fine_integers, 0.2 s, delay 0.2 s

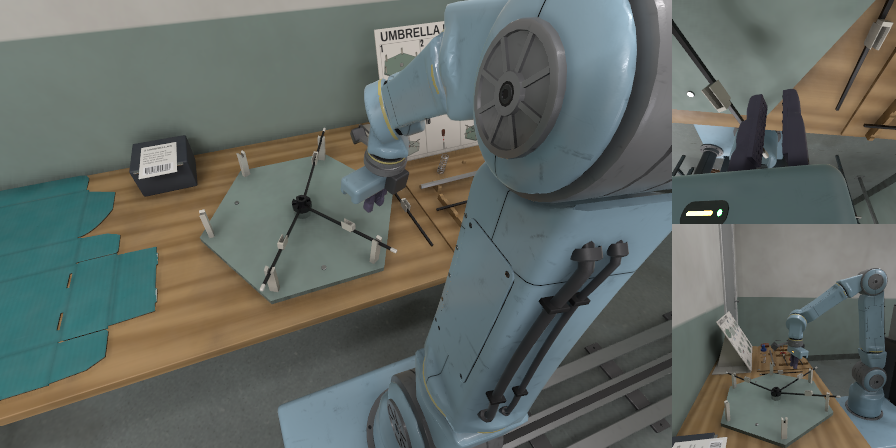R 401 -56 842, 7 1 -100, 33 -94 1, 16. Base. Camera 14 159 1267, 63 -22 -75, -33 -95 0
40136,-5592,84180,-30956,-5234,-1121,1601,0,0,0

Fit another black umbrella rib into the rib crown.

41386,-13360,81998,-30626,-1498,-6072,1601,-1,-16,1
